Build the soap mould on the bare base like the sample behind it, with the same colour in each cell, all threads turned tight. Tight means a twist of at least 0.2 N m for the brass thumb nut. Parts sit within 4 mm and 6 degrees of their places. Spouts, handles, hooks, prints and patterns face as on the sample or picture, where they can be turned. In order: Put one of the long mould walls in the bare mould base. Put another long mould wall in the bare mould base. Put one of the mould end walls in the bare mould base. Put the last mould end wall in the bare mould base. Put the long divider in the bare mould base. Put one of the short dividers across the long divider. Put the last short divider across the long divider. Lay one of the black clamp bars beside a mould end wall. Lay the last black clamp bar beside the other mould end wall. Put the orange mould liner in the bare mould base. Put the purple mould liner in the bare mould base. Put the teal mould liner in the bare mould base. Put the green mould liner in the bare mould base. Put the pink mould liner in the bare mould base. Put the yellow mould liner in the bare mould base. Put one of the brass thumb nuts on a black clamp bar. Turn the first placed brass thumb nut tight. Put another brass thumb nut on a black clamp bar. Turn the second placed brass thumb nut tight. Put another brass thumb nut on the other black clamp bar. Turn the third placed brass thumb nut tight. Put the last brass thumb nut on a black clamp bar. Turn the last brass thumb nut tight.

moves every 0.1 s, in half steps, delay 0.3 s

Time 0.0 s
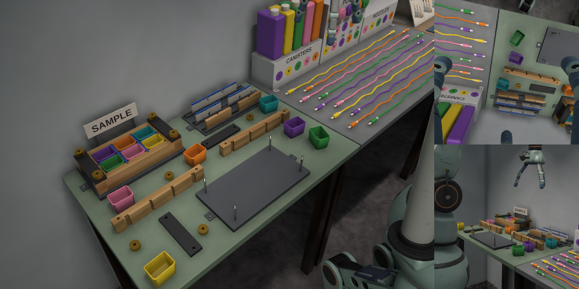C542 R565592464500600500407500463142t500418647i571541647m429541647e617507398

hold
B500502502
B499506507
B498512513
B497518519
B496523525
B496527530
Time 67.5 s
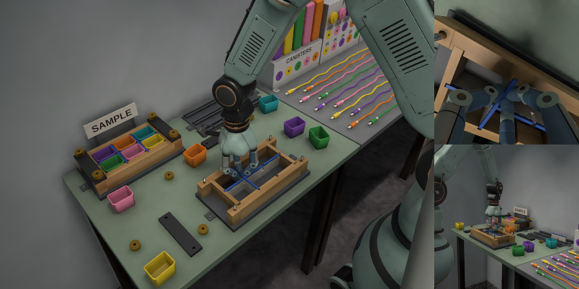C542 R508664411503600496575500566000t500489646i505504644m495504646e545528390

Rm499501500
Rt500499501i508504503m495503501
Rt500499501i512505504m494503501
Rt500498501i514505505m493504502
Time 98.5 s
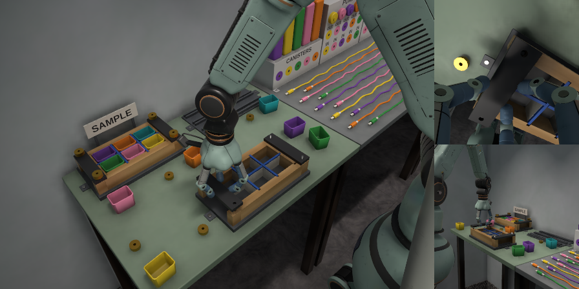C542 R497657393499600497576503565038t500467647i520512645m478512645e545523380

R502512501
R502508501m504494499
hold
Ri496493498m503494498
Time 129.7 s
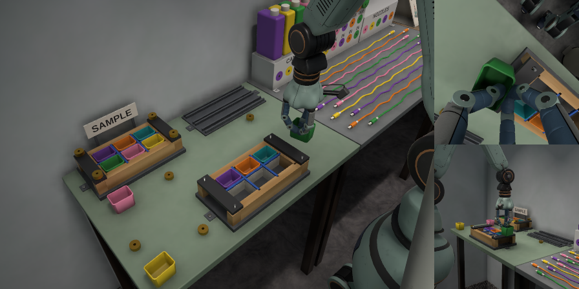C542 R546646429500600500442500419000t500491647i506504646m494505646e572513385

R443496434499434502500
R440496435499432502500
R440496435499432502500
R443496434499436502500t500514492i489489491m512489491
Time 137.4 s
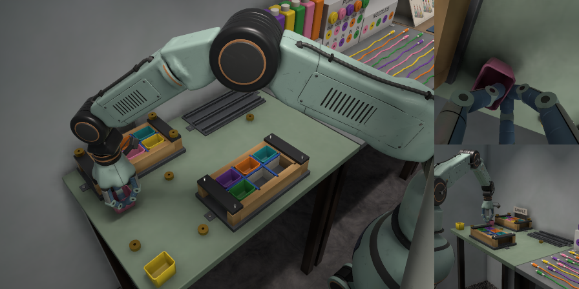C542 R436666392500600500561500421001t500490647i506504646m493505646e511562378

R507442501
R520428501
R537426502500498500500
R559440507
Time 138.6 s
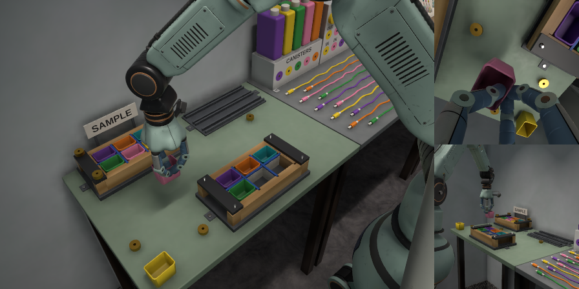C542 R471644396500600500563500422000t500490647i505504646m494504646e536530378

R618500512
R615500512
R609500513500498497500
R593502510
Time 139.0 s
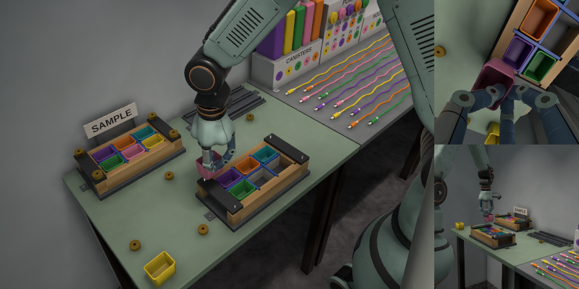C542 R497644399500600500564500423000t500490647i505504646m494504646e551519378

R572506508
R552518507i486492491
R532528503
R513528503t500514493i486491490
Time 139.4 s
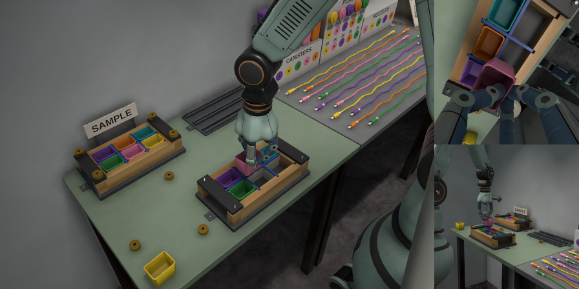C542 R519644401500600500564500424000t500490647i505504646m494504646e564513376

R504522501t500513493
R500512500
hold
hold
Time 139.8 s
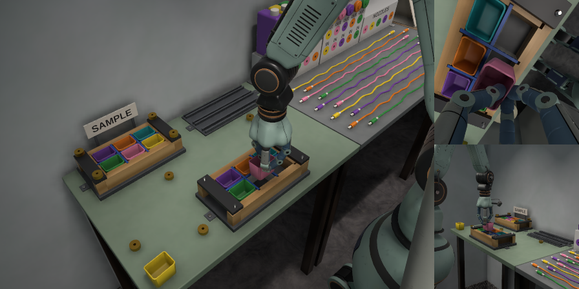C542 R525650402501600500564499424000t500491647i505504646m494504646e565513378

R500508500503498505500
R500516500508498509500
R501524498508500509500
R501530498505500507500
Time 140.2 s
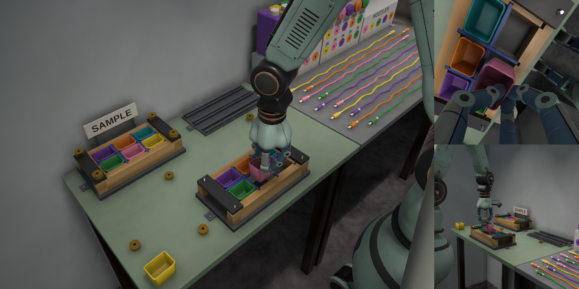C542 R525651402500600500565500424000t500491647i505504646m494504646e564514379

R500532500
R500532500
R500524500
R500514500
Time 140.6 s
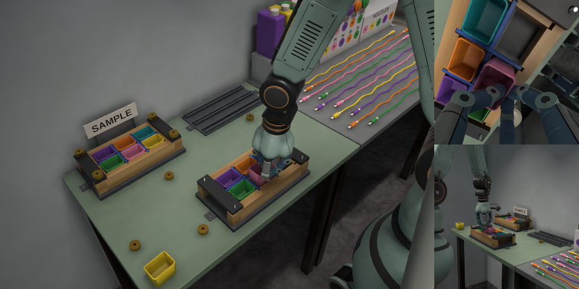C542 R525657402495600505565507424000t500491647i505504646m494504646e561515380

R500506500
hold
hold
Rt500511493i488492491m513492491
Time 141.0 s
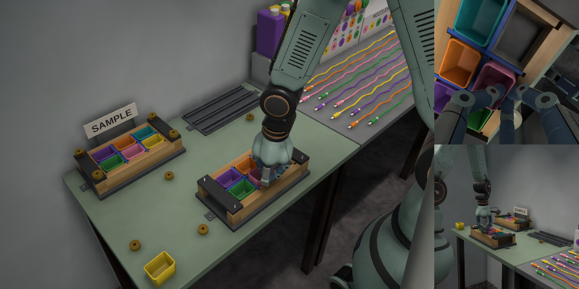C542 R525661402494600505565507424000t500491647i505504646m494504646e557518383

Rt500505497i496497496m505496496
Rt500497499i505502500m496502500
Rt500494500i508504501m492504501
Rt500495500
Rt500496501i507504503m492504503
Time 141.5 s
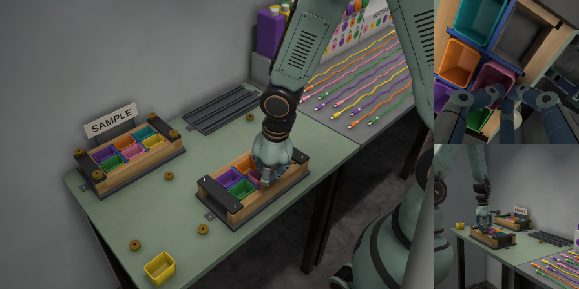C542 R525661402494600505565507424001t500489646i506504645m494504645e557518383

Rt500499500i507503503m493504503
R500498500i508504503m492504503
R500488500t500501500i508504504m492504504
R498474499t500498500i509505503m491504503
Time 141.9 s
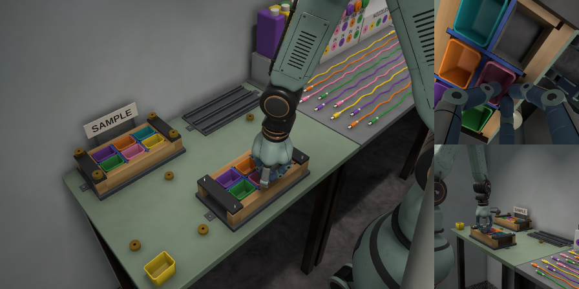C542 R525661402494600505565507424010t500483647i510506644m490506644e557518383

R494456492i503501500m498501500
R480452483i499499499m501499499
R460466470498498499500m503499499
R439484455
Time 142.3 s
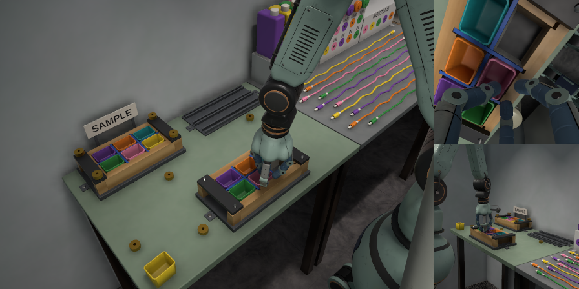C542 R525657402494600505565507424024t500483647i518511648m481511648e560516381

R422496440498498499500
R411502432497498497500
R407504428497498497500i499500500
R405504426497498497500
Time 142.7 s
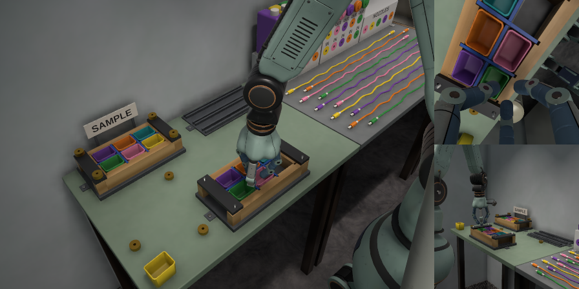C542 R515650394495600505566507425022t500482646i517509647m483510647e562514376

R405504426496496499500
R407504428
R405502426498498499500
R408502429497498497500
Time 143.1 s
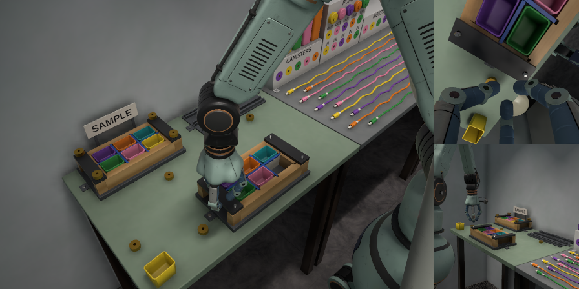C542 R494651378498600503567504426021t500482646i516509647m484510647e550518372

R411504432496498499500
R422506440497498500500
R436508452
R456512466497498500500
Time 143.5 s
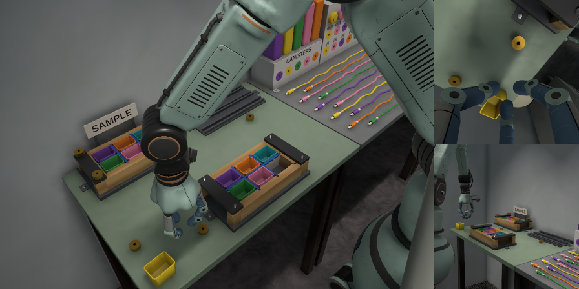C542 R474651362500600502569501427021t500482646i516509647m484510647e536526366

R477518481
R492520494
hold
hold
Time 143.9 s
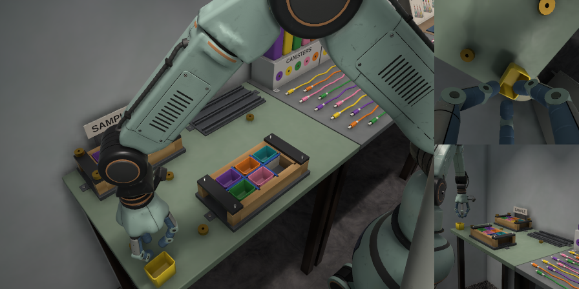C542 R461654352500600500570500428021t500482646i516509647m484510647e527533360

hold
R500512500
R498526499500502500500
R498536499
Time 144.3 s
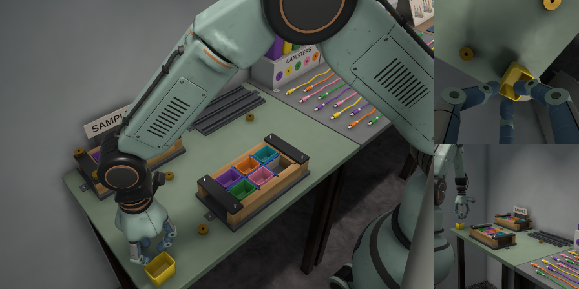C542 R461655352500600500570500428021t500482646i516509647m484510647e525535360

R500540500
R501538498
R500528500t500505500i495497500m505497500
R500516500
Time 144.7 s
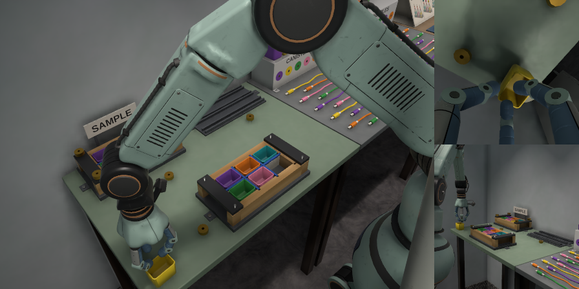C542 R461662351500600500569500428021t500482646i516509647m484510647e523538360

Rt500505500i497497500m502497500
Rt500505500i502500500m503497500
Rt500505500m502497501
Rt500505500i504501501m502498501
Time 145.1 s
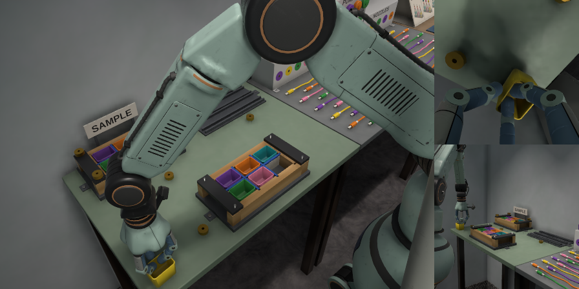C542 R461666351500600500569500428009t500486646i509507646m490507646e520541360

Rt500499499m503497500
Rt500502499i502500501m501498499
Rt500507497i496497498m506495496
Rt500512494i490493494m511492492
Rt500515492i486491491m514490489
